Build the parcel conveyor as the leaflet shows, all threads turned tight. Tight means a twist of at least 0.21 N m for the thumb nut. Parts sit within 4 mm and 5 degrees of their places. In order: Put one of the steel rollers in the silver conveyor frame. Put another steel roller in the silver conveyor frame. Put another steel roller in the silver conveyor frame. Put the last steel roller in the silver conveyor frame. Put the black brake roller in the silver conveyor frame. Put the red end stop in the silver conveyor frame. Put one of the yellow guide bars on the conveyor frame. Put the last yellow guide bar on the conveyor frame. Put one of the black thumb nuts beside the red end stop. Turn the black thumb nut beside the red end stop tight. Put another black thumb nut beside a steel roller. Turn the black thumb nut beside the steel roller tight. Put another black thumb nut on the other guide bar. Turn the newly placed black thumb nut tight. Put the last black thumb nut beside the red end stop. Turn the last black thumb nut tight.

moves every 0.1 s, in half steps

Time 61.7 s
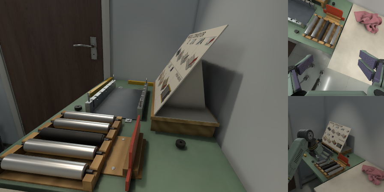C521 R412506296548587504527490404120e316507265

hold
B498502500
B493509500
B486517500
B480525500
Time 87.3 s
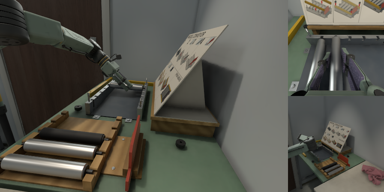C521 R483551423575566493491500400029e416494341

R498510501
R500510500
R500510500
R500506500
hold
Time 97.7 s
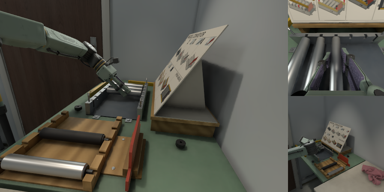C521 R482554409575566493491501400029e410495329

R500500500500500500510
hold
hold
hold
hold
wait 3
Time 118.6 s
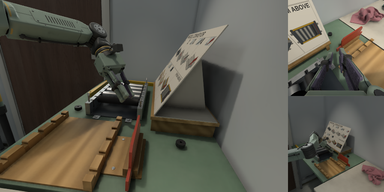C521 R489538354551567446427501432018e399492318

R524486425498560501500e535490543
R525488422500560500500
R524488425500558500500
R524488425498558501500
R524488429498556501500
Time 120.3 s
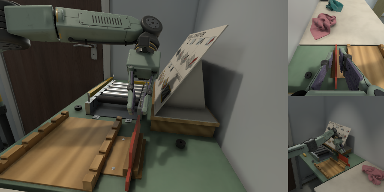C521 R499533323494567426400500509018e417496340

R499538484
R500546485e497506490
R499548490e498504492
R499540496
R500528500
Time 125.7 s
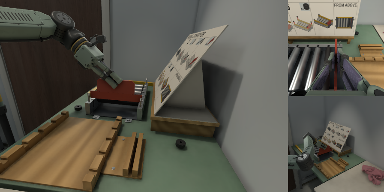C521 R476533373574566493491500400006e381502302

R500508500
R500508500
R498510501
R498510501
R499510498
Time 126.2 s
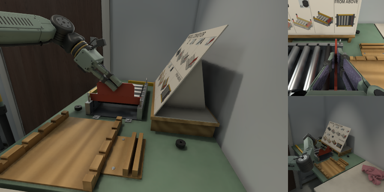C521 R476536373575566494491501400006e381503301

R500510500
R500510500
R500508500
R500508500
R498510501
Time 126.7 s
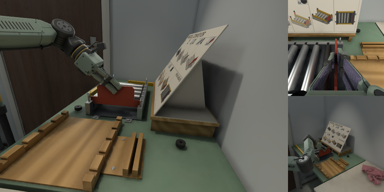C521 R476539373575566494491501400006e381505301

R498510501
R500510500
R500510500
R501510502
R500508500
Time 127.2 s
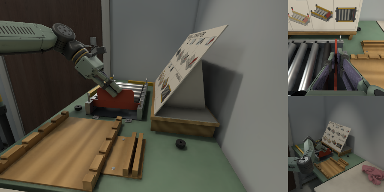C521 R476542373575566494491501400006e381507301

R498506501
hold
R500500500
hold
hold
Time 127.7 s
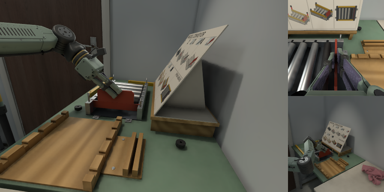C521 R476543373574567494491501400006e381507301

R500500500500500500511
hold
hold
hold
hold
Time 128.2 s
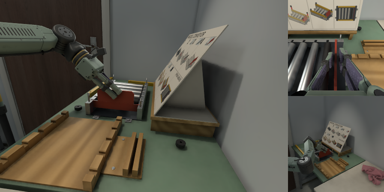C521 R476543373574567494491501400017e381507301

hold
hold
hold
R500492500
R500482500
R499462503
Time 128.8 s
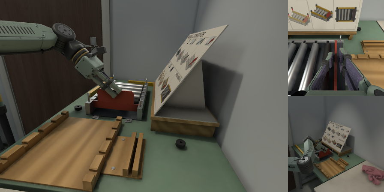C521 R476541373574567494491501400017e381506301

R497444509499496503500
R490444526497486509500
R481456544494476514511
R473478565493464519500
R466498582492456526500
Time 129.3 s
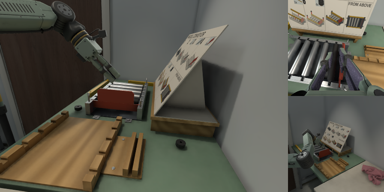C521 R472529382567574504509498400023e384498304

R462508590490452528500
R462510592492452528500
R461512594493450530500
R460514593494450527500
R463516588501452516500
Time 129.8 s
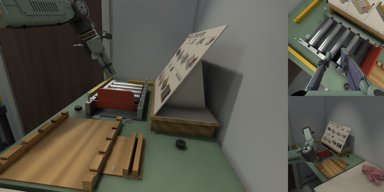C521 R462532408539589523553498415028e398497315

R464518585508454506500
R464522585519456494500
R467524586529456486500
R468526584534456483500
R466528584534458483500
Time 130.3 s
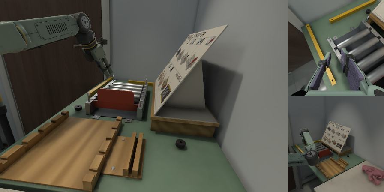C521 R453538431528580552584506445028e404513318

R466526584536458480500
R468524582536458480500
R468524577534460483500
R473522565529466484500
R480516548522476489500
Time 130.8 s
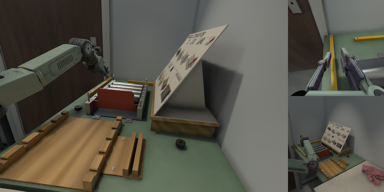C521 R444545452514556581598502482028e406539322

R488510527513486494500
R494504513507492496500
hold
R500500500
hold
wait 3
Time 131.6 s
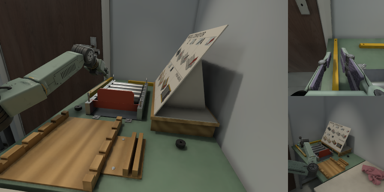C521 R442546456510551586599499489028e405545324

R499504498494500502500
R500510494488500502500
R498516488480500502500
R496522482474500504500
R496528482474500504500
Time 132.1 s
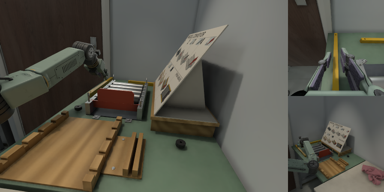C521 R442549454509562578599500489028e408537324

R498532486476500504500
R498538492484500503500
R499538496
R499530498
R500516500
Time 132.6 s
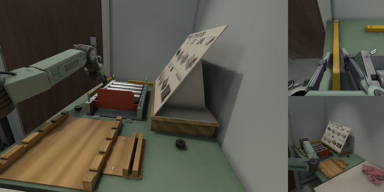C521 R442558452508571570599501488028e409535325

hold
hold
R500500500500500500480
hold
hold
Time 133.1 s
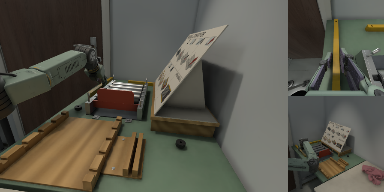C521 R442559452508571570599501488021e409535325

hold
hold
hold
hold
hold
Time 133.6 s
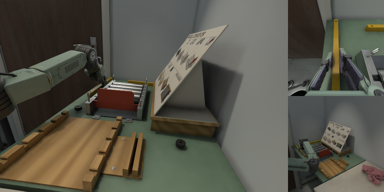C521 R442559452508571570599501488018e409535325

R500492500
R500482500
R500460500
R501440497
R508424491
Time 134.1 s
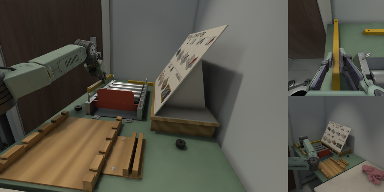C521 R442551452508571570599501488017e410531325

R518422486
R537434471
R556450459
R569464448
R578470441
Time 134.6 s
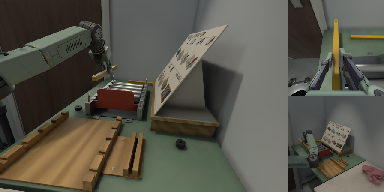C521 R453536443507571570599501489017e410524325

R579474439
R579478439502500499500
R581480438
R579486439499500498500
R579492439
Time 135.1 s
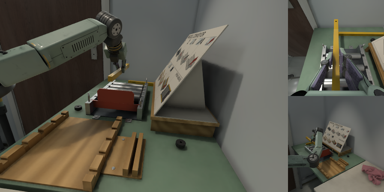C521 R475530426507570571599501490017e411523325

R581496438499500498500
R584498435
R581500438500500500500
R574500443
R564502452
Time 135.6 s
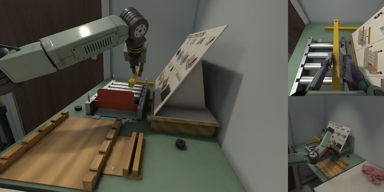C521 R494529410506570571600501491017e415520332

R549506463
R529512480499500498500
R512520492
R504526499
R500524500
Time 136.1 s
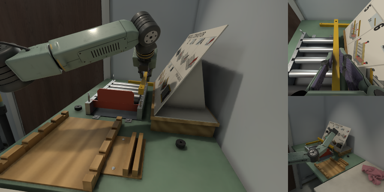C521 R504534403506570571600500491017e418520336

R500516500
hold
hold
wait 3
R498502501
R499506503
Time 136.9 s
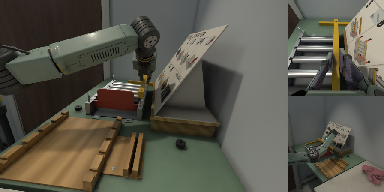C521 R504536403506570571600500491017e417521335

R499510503498502501500
R500510500
R499510498
R500510500
R500510500502500499500
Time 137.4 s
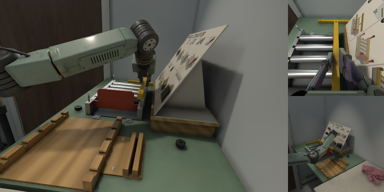C521 R503539403507571570600500490017e417522335

R500510500
R500512500
R500512500
R500512500
R499512498
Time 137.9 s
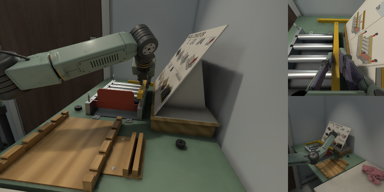C521 R503541404507571570600500490017e417524334

R499500498
hold
hold
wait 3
R501500497
R503500497500498500500
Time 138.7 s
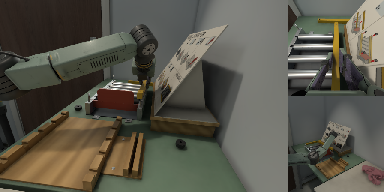C521 R503541404507570571599500490017e417524334

R504500499500496500500
R504500499
hold
R499498498
R497500499499502498500
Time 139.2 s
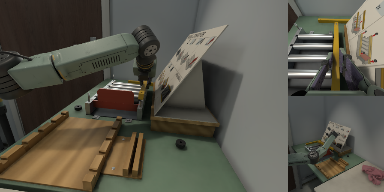C521 R504542403506570571600500492017e417524335

R495500497
R497502499498502501500
hold
R499502498
hold
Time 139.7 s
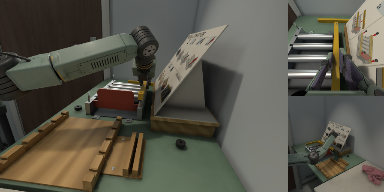C521 R504542404507570571600500491017e417524335

R499502498500500500500
hold
hold
R499498498498500501500
hold
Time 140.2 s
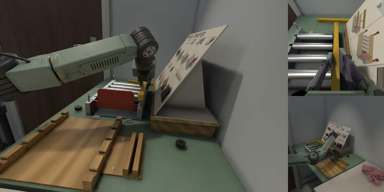C521 R504542403507570571600500491017e417525334

R499500498
R499504498
R499508498
R499510498
R501510497
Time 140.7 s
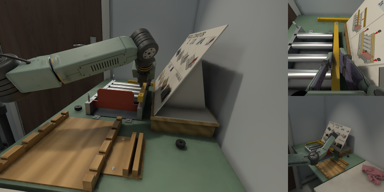C521 R504544403507570571600500491017e417526334

R499510498
R500500500500500500500
hold
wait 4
R500500500498500501500
R499500498
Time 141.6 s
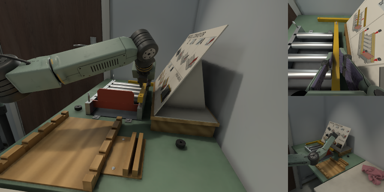C521 R504544403507570571600500491017e417526334

R497500499498502501500
hold
hold
R499502498
R502502499499500503500
hold
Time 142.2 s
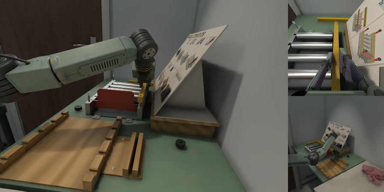C521 R504544403507570571600500491017e417526334

R502502499498498501500
hold
hold
hold
R497500499500502500500
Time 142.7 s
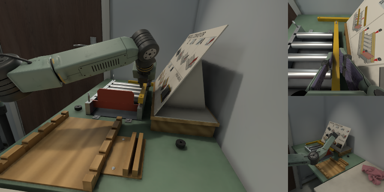C521 R504544403506570571600500491017e417525335

hold
hold
hold
R500502500
R500506500
R500510500
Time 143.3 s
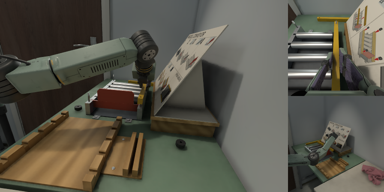C521 R504545403507570571600500491017e416526334

R500512500
R500512500
R500512500
R500508500
R500500500500500500500
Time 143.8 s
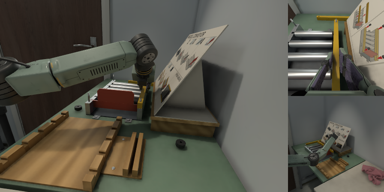C521 R504547403507570571600500491017e416527334

hold
hold
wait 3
R500500500498500501510
hold
hold
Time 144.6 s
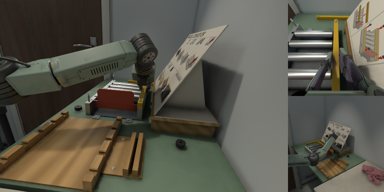C521 R504547403507570571600500491022e416527334

hold
hold
hold
R500492500
R501480502
R502464512500504500500
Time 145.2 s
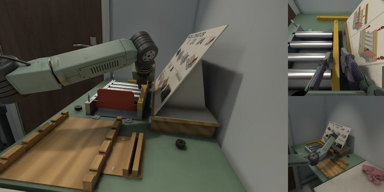C521 R504545403507570571600500490028e417526334

R506452525499512498500
R513456553503526497500
R517470579506540498500
R523486598507552496500
R525494610507558496500
